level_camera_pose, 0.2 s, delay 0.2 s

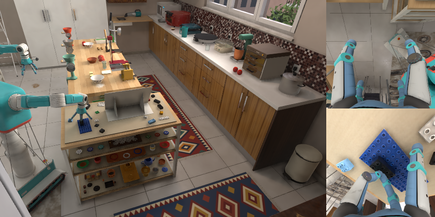R -656 1144 1481, -17 98 -8, 41 0 -91, 0, tips 0 -3 123, 85 0 118, 0 4 123, -85 0 118. L -1179 876 1829, 0 100 0, 91 0 -41, 126, tips 0 73 123, 73 0 123, 0 -73 123, -73 0 123. Base. Camera 1202, 2 56 83, 100 -4 0
R336786620483598492541500409000t500500500i500500500m500500500r500500500 L205719707500600500591500459126t500500500i500500500m500500500r500500500 B500500500

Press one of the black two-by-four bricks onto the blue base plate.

R335789623483598492541500409000t500504497i499500501m500492495r501500501
